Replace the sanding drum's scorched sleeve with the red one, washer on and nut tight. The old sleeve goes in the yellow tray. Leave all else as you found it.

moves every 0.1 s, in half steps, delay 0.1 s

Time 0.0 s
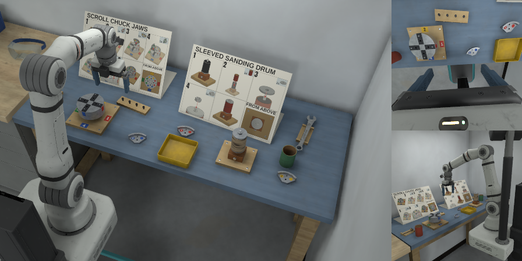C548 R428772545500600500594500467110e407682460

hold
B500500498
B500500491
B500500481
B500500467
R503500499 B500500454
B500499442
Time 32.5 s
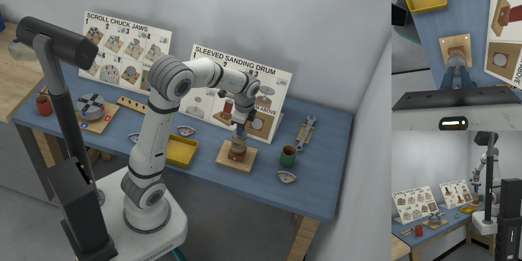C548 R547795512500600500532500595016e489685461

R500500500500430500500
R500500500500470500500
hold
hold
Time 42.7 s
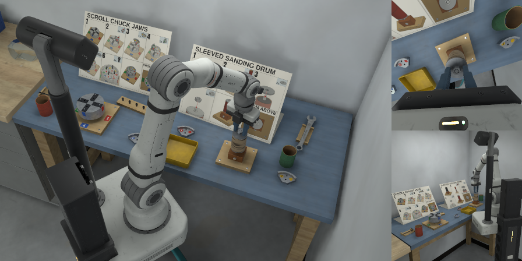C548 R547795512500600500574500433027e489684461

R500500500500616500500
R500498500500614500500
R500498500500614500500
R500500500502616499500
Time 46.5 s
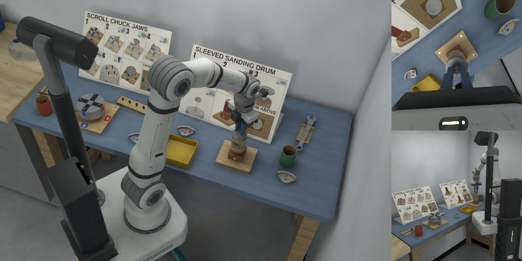C548 R547795512500600500569500428016e489684461

R500496500500390500500
R500496500500390500500
R500496500499390498500
R500496500499390498500
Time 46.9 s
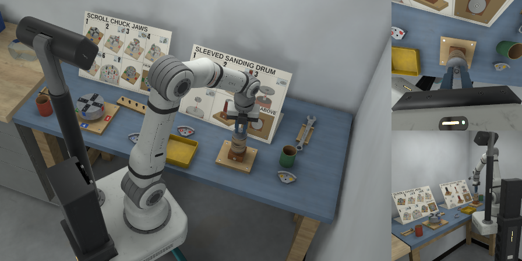C548 R547795512500600500600500496016e489684461

R500496500500390500500
R500496500500390500500
R500496500500390500500
R500496500500398500500
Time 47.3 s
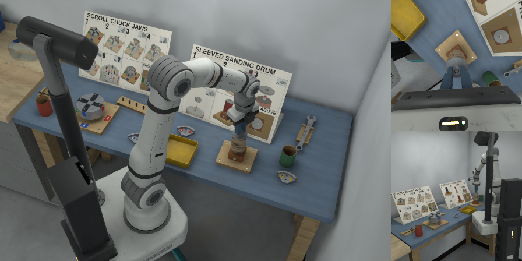C548 R547794512500600500574500567016e489684461

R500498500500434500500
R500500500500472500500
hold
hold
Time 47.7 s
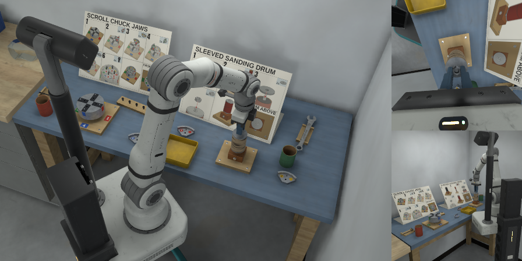C548 R547794512500600500543500590016e489684461

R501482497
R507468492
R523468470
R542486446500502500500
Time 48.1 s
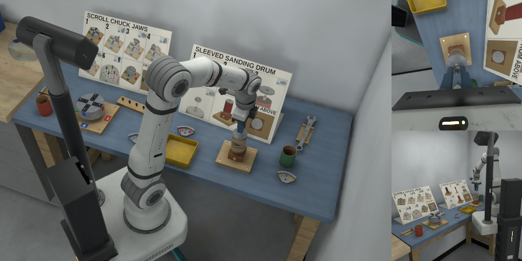C548 R548790511500600500543500590016e487684459

R554516431500504500500
R557544427
R550572435497504499500
R544588445497504499500
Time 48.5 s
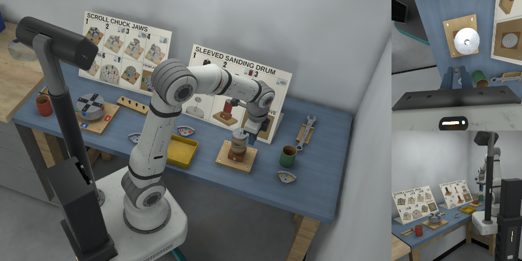C548 R559795498500600501545500589016e491684457

R537596454499504498500
R532598458500504500500
R528592463500504500500
R524584469499504498500
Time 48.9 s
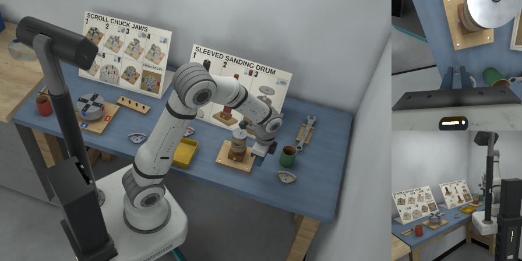C548 R566814488499600500547500588016e504689459

R517574477
R509564486
R503552494
R502538499
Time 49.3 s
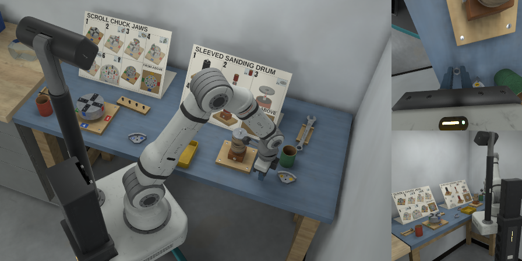C548 R569829484500600500549500587016e516696462

R500520500
hold
hold
R500500500
hold
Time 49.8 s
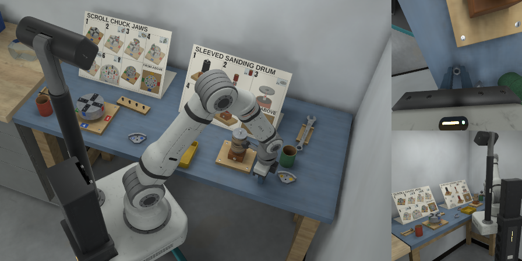C548 R569832484500600500549500587016e519698463

R500502500
R500504500
R500506500
R500508500
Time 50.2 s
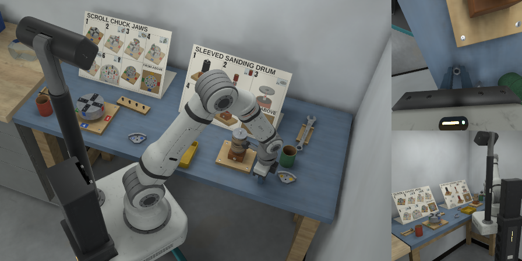C548 R569833484500600500549500587016e519698463

R500508500
R500508500
R500500500
hold
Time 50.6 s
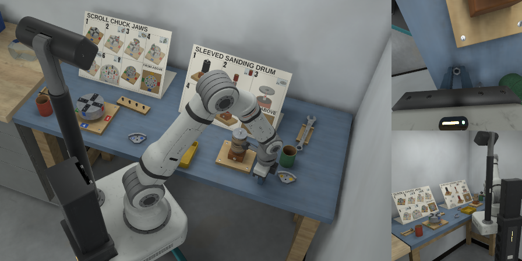C548 R570834484500600500549500587016e520699463

hold
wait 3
R500500500500500500516
hold
hold
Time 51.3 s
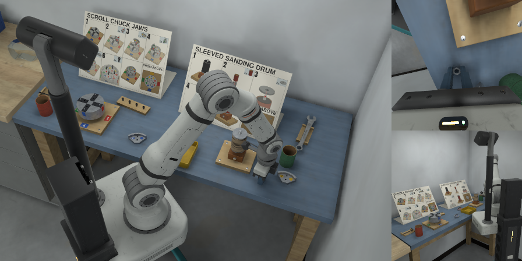C548 R570834484500600500549500587016e520699463

hold
hold
hold
R498488501500502500500
R496464502500508500500
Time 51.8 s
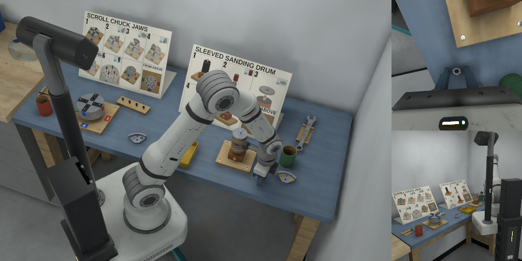C548 R570834484500600500549500587032e520699463

R491434509500518500538
R482412521500534500500
R474402532500550500500
R470396538501562502500
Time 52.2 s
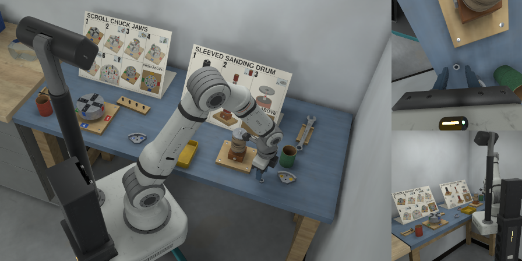C548 R568823486500600500559500581042e512693461

R470396541501568502500
R464398544501570502500
R459406551500570500500
R452418559500566500500
